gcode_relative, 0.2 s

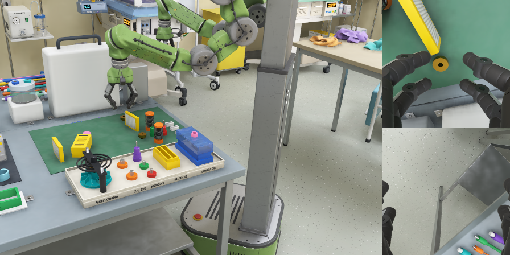R 442 -194 117, 0 0 -100, 1 100 0, 126, tips 18 -74 147, 18 74 147, -18 74 147, -18 -74 147. L 399 342 80, 4 -6 -100, 84 54 0, 36, tips 18 26 146, 18 -26 146, -18 -26 147, -18 25 147. Base. Camera -283 1585 650, 28 -86 -43, -95 -32 3

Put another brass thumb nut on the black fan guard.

T1 G91 G1 X0.0 Y-0.3 Z-0.1
T2 G91 G1 X11.2 Y-28.3 Z-23.2 A-0.1 B0.0 C-1.4 S35.9
